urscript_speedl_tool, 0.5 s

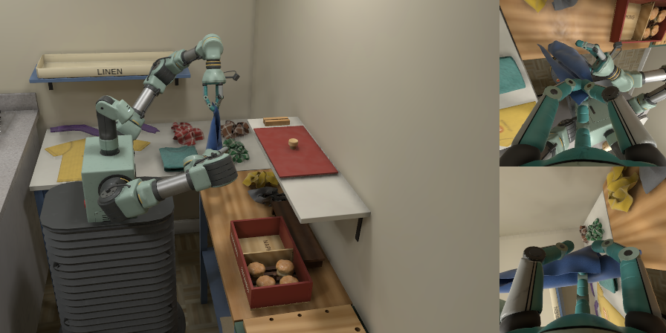R -72 944 1776, 39 27 88, -57 82 0, 33, tips 0 -24 147, 21 12 146, -22 12 147. L -105 748 1824, 8 94 -34, 66 -30 -68, 0, tips 0 3 148, 6 -5 148, -8 -4 149. Base. Camera 1156, 2 49 87, 100 -4 0

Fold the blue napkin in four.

speedl(in_tool([0.000, 0.000, 0.000, 0.00, 0.00, 0.00]), a=5) # right
rq_move(231) # right
set_thumb([0.000, 0.012, 0.000]) # right
set_index([-0.007, -0.006, 0.000]) # right
set_middle([0.011, -0.006, 0.000]) # right
speedl(in_tool([0.000, 0.000, 0.000, 0.00, 0.00, 0.00]), a=5) # left
rq_move(195) # left
set_thumb([0.000, 0.000, 0.000]) # left
set_index([0.000, 0.000, 0.000]) # left
set_middle([0.000, 0.000, 0.000]) # left
set_base([0.000, 0.000, 0.000])
